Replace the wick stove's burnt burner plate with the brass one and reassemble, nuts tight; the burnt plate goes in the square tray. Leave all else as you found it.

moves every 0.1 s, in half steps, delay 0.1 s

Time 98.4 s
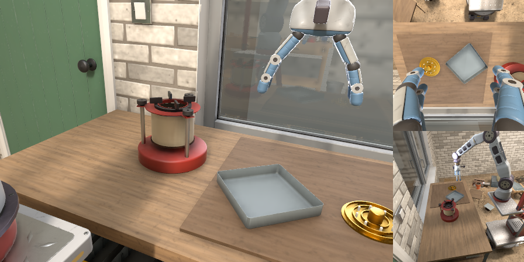C522 R549527369500600500408500538126t518426647i518574647m482574647r482426647e478416330

hold
R490502510t500504500i500496500m500496500r500504500
R477504526500502500500t500507500i500493500m500493500r500507500
R458508550t500510500i500490500m500490500r500510500
R437512572500504500500t500510500i500490500m500490500r500510500
R421516590500504500500t500509500i500490500m500490500r500510500
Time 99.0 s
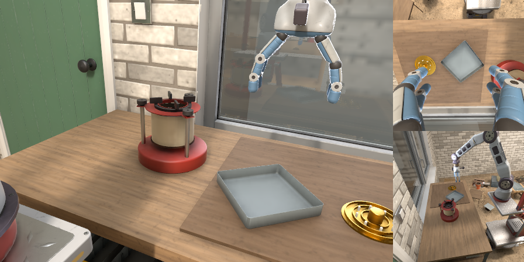C522 R543529377500600499408500539114t518435647i518565647m482565647r482435647e476415333

R416516596500506500500t500507500i500489500m500489500r500511500
R416516599t500505500i500489500m500489500r500511500
R414516598501504502500t500505500i500489500m500489500r500511500
R413518599501506502500t500506500i500489500m500489500r500511500
R413518599503506500500t500507500i500490500m500490500r500510500
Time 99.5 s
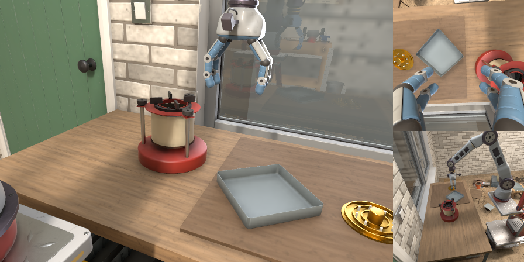C522 R520533402500600499410501543087t518446647i518549647m482549647r482451647e468416344

R413516599503506500500t500508500i500496500m500496500r500504500
R414516598t500509500i500497500m500497500r500503500
R418516595501504502500t500498500
R421514590501506502500t500502500i500489499m500489499r500511499
R435512576t500499500i500499500m500499500r500501500
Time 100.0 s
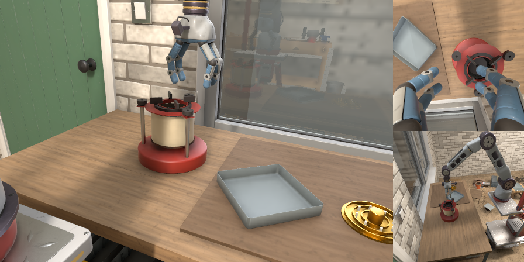C522 R498537428500600500412501548072t518453647i518542647m482542647r482458647e461421358

R453510553t500504500
R474506529t500504500i500504500m500504500r500496500
R489502512t500504500
R500500503500502500500t500505499i500492499m500492499r500508499
Rt500502500i500501500m500501500r500499500
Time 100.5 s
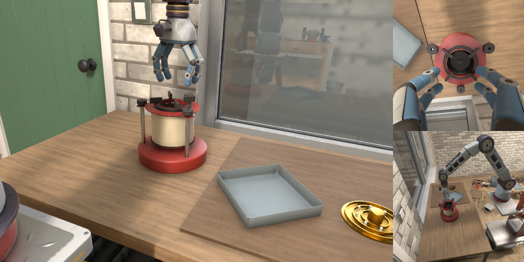C522 R489539438500600500413500549066t518458647i518540647m482540647r482460647e457424365

hold
Rt500499500i500504500m500504500r500496500
hold
hold
R495514497
R491530495
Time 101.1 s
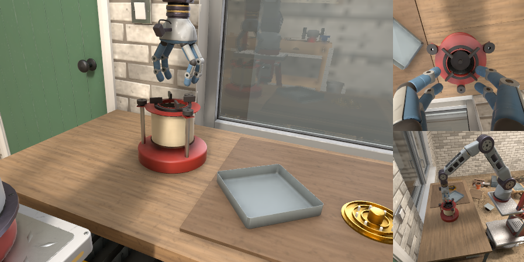C522 R489539438500600500413500550065t518459647i518540646m482540646r482460646e457424365

R487546493
R485556491503500500500
R491550495
R497536497
R500520500
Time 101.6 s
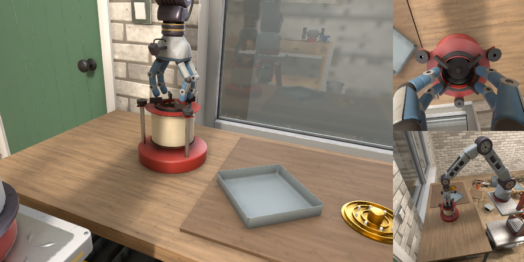C522 R486550437500600501413500550065t518459647i518541646m482541646r482459646e458427369

hold
hold
Rt500502500i500498500m500498500r500502500
Rt500505500i500495500m500495500r500505500
hold
Rt500505500i500495500m500495500r500505500
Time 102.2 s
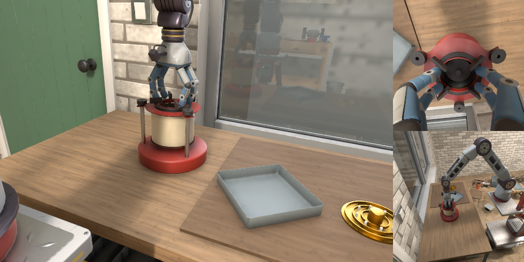C522 R486553437500600501413500550062t518461647i518539646m482539646r482461646e458428370

Rt500505500i500495500m500495500r500505500
Rt500505500i500495500m500495500r500505500
Rt500505500i500495500m500495500r500505500
Rt500505500i500495500m500495500r500505500
Rt500504499i500495499m500495499r500505499
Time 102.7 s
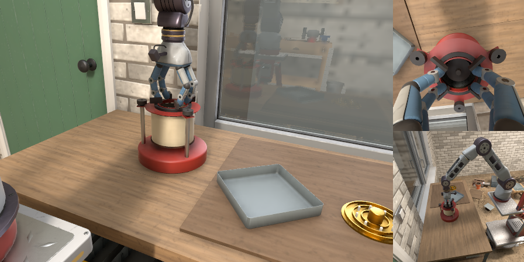C522 R486553437500600501413500550048t518468647i518532647m482532647r482468647e458428370

Rt500511497i500484496m500484496r500516496
Rt500518495i500473492m500473492r500526492
Rt500520494i500471491m500471491r500529491
Ri500473491
Rm500473491r500527491
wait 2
R500484500
R500468500
R500456500
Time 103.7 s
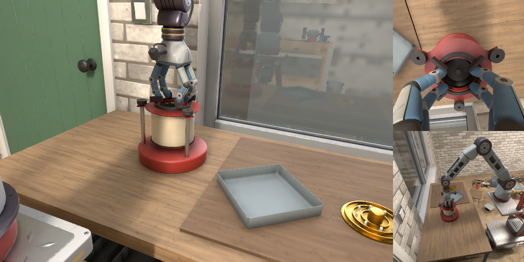C522 R486551437500600501413500550043t517471646i518529646m482530646r482470646e458428369

R500458500
R500470500
hold
hold
hold
R500500490500514500500
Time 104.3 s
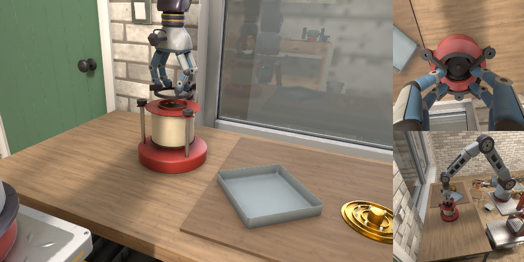C522 R486544437500600501413500550043t517471646i518529646m482530646r482470646e457425366

R498500476500530500500
R497498458500550500500
R496500444498566501500
R495502430498582501500
R495502421500594500500
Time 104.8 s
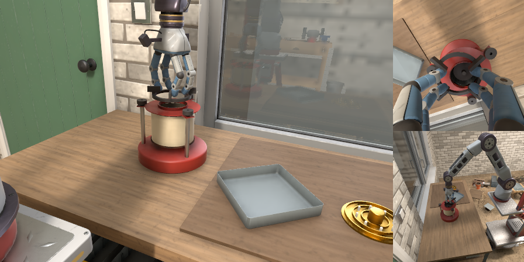C522 R486544428500600500435500576043t517471646i518529646m482530646r482470646e456421361

R494500417500598500500
R494500417498598501500
R496500419498598501500
R496502419500598500500
R494510420500596500500
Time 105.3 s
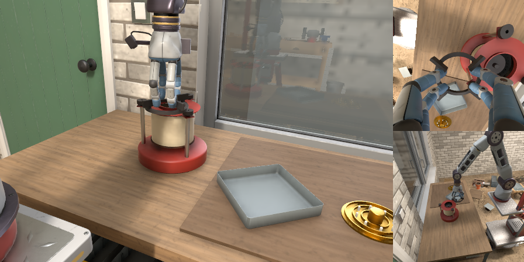C522 R484545407500600500518500598043t517471646i518529646m482530646r482470646e454414349

R494522423498592501500
R495554434498580501500
R497586448500566500500
R497608458500554500500i499474491m499473491r499527491
R498614463500544500500i499474491m499473491r499527491
